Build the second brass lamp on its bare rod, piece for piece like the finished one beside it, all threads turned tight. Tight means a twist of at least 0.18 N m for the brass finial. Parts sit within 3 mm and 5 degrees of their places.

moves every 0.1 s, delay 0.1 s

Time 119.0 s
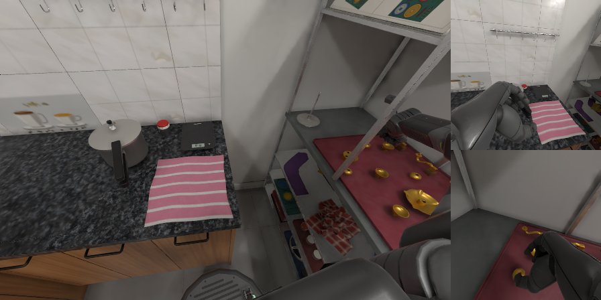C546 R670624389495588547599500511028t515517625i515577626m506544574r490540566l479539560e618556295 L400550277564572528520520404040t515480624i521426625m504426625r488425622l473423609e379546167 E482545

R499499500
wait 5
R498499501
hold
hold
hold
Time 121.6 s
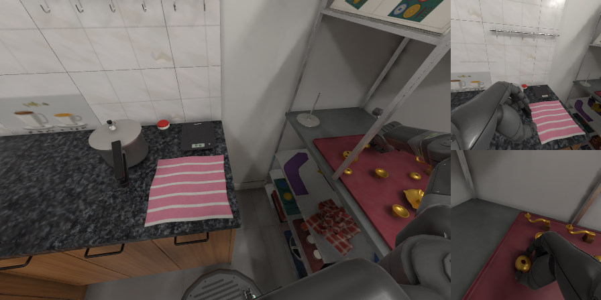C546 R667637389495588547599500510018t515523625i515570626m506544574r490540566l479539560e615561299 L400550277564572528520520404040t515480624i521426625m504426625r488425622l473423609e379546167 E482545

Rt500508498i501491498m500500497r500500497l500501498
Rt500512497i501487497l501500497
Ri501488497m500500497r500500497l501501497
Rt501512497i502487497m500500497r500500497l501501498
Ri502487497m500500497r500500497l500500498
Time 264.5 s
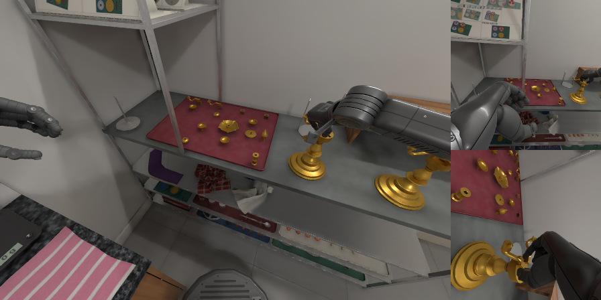C547 R579589358549585521462498593010t515529624i515565625m507543574r490540566l478539559e625551275 L418551304569572508491520402040t515480624i521426625m504426625r488425622l473423609e366546205 E499545

R486472494
R486473492499501501500
R489474488499502503500e497487502
R493477484499502504500
R498482484499502505500
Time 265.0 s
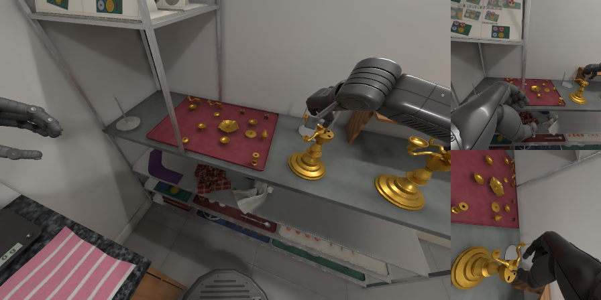C547 R572576353546586520464498593010t515529624i515565625m506543574r490540566l478539559e624546277 L418551304570571508491520402040t515480624i521426625m504426625r488425622l473423609e366546204 E499545

R502488485498502505500
R507489479498503507500
R512490471498505510500
R520494463497506512500
R528499460496506514500
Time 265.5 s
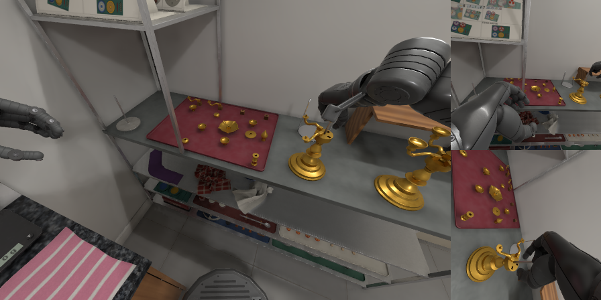C546 R575570340535592515470496595010t515529624i515565625m506543574r490540566l478539559e630546265 L418551304570571508491520402040t515480624i521426625m504426625r488425622l473423609e366546204 E499545

R535506462496506515500
R539511466497506514500
R539512467496506514500
R537510466496506515500e504514435
R532504462496506515500e499516437
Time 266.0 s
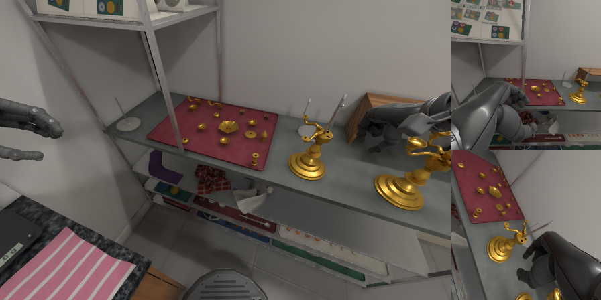C546 R592574320511599507482495598010t515529624i515565625m506543574r490540566l478539559e636553231 L418551304569571508491520402040t515480624i521426625m504426625r488425622l473423609e366546205 E499545

R526498458496506515500e493517442
R521493454496506515500e489517446
R517491453496506514500e486517451
R514490457497506512500e485517459
R512490462497505511500
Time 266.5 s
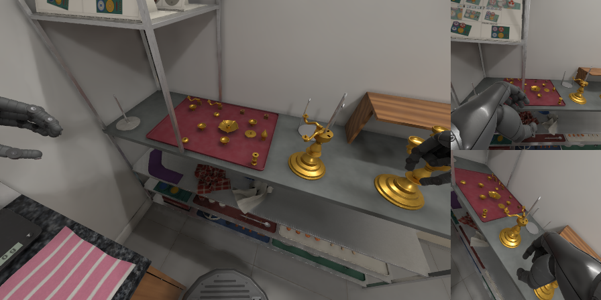C546 R603571296485599502494497600010t515529624i515565625m506543574r490540566l478539559e630562204 L418551305569571508491520402040t515480624i521426625m504426625r488425622l473423609e366546206 E499545

R509493472497503508500
R506495483497502505500
R503498494498501503500
hold
R500500501
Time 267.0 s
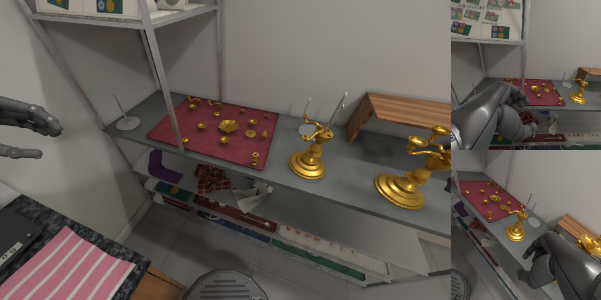C546 R606568285474596500499499600010t515529624i515565625m506543574r490540566l478539559e627564197 L418550305569572508491520402040t515480624i521426625m504426625r488425622l473423609e366546206 E499545

hold
hold
B500500503
B500500510
B500500518
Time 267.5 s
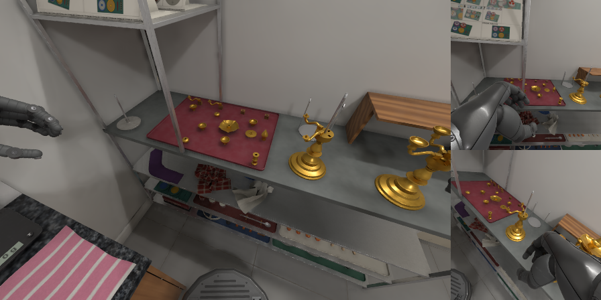C546 R606568285474597500499500600010t515529624i515565625m506543574r490540566l478539559e627564197 L418550305569572508491520402040t515480624i521426625m504426625r488425622l473423609e366546206 E499545

B500500526
B500500533
B500500539
B500500546
B500500552
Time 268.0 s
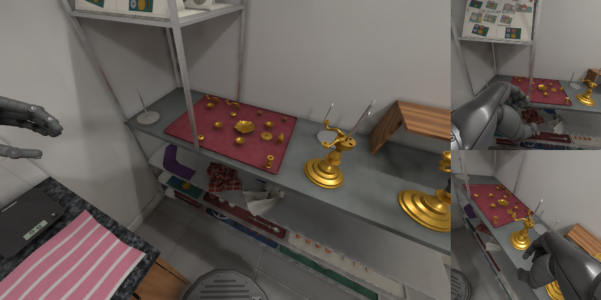C546 R606568285474597500499500600010t515529624i515565625m506543574r490540566l478539559e627564197 L418550305569572508491520402040t515480624i521426625m504426625r488425622l473423609e366546206 E499545

B500500558
B500500564
B500500568
B500500572
B500500575
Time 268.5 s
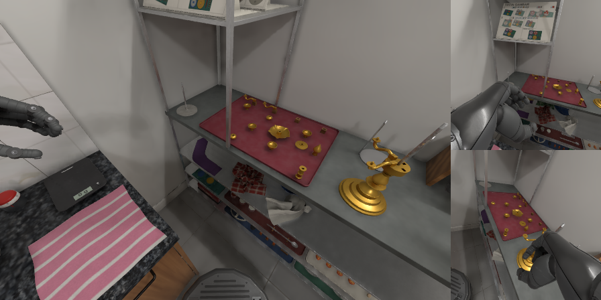C546 R606568285474597500499500600010t515529624i515565625m506543574r490540566l478539559e627564197 L418550305569571508491520402040t515480624i521426625m504426625r488425622l473423609e366546206 E499545

B500500578
B500500580
B500500582
B500500584
B500500585
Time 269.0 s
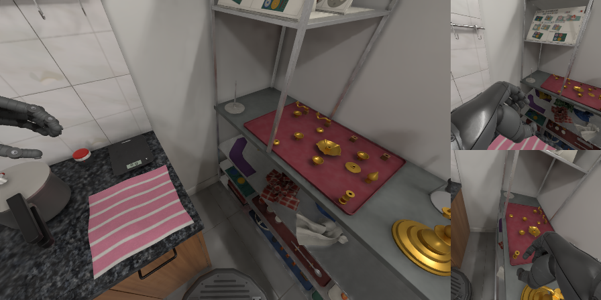C546 R606568285474597500499500600010t515529624i515565625m506543574r490540566l478539559e627564197 L418550305569571508491520402040t515480624i521426625m504426625r488425622l473423609e366546206 E499545

B500500583
B500500581
B500500581
B500500577
B500500574
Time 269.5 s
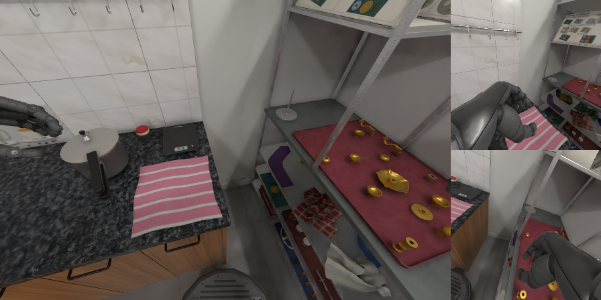C546 R606568285474597500499500600010t515529624i515565625m506543574r490540566l478539559e627564197 L418550305569571508491520402040t515480624i521426625m504426625r488425622l473423609e366546206 E499545

B500500571
B500500566
B500500561
B500500556
B500500549
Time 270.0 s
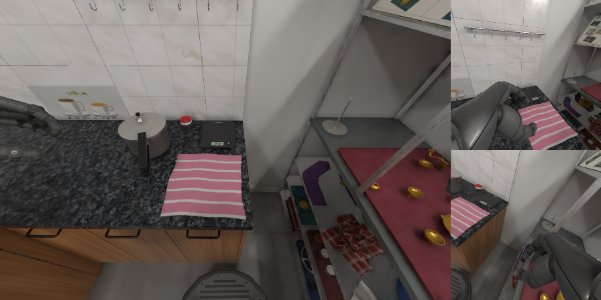C546 R606568285474597500499500600010t515529624i515565625m506543574r490540566l478539559e626564197 L418550305569571508491520402040t515480624i521426625m504426625r488425622l473423609e366546206 E499545

B500500544
B500500537
B500500530
B500500523
B500500515
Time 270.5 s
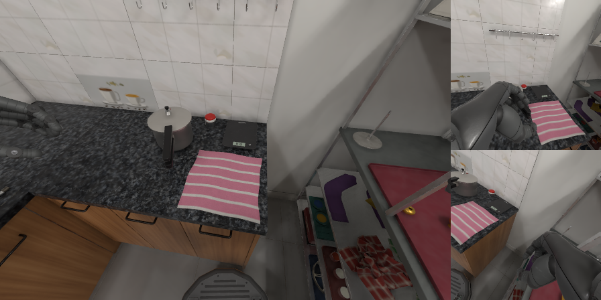C546 R606568285474597500499500600010t515529624i515565625m506543574r490540566l478539559e626564197 L418550305569572508491520402040t515480624i521426625m504426625r488425622l473423609e366546206 E499545

B500500507
B500496502
B500486500
B499472500
B499460500
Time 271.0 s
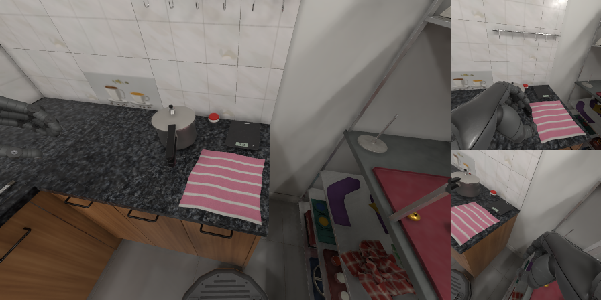C546 R607568285475597500499500600010t515529624i515565625m506543574r490540566l478539559e629564196 L419551305570571508491520402040t515480624i521426625m504426625r488425622l473423609e369546206 E499545

B499450500
B498446500
B498444500
B499447500
B499454500
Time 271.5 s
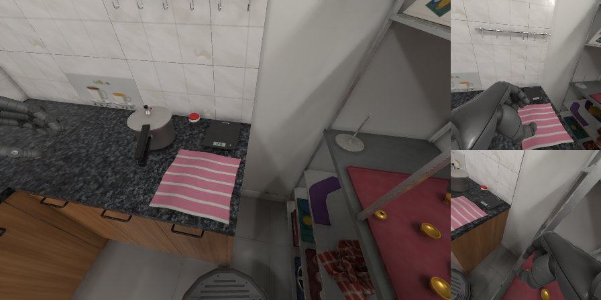C546 R606569285474596500499500600010t515529624i515565625m506543574r490540566l478539559e625564197 L418550305569572508491520402040t515480624i521426625m504426625r488425622l473423609e365546206 E499545

B499464500
B499478500
B500491500
hold
hold
